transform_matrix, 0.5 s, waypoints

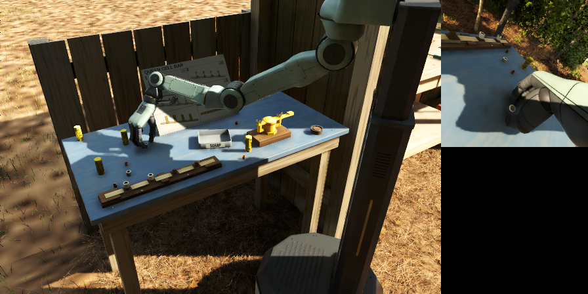R 787 108 867, 0 0 -100, 31 95 -1, 29, tips 20 32 148, 30 80 150, 8 80 149, -13 49 79. Base. Camera -4 1171 1641, 33 -78 -53, -93 -38 -2
matrix: -0.949 0.314 -0.003 0.787 0.314 0.949 -0.005 0.108 0.001 -0.005 -1.000 0.867; gripper: 0.029; thumb: 0.020 0.032 0.148; index: 0.030 0.080 0.150; middle: 0.008 0.080 0.149; ring: -0.013 0.049 0.079
base: 0.000 0.000 0.000

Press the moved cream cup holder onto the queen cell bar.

matrix: -0.949 0.314 -0.001 0.787 0.314 0.949 -0.005 0.108 0.000 -0.006 -1.000 0.861; gripper: 0.021; thumb: 0.020 0.036 0.149; index: 0.030 0.075 0.151; middle: 0.008 0.074 0.150; ring: -0.013 0.049 0.080
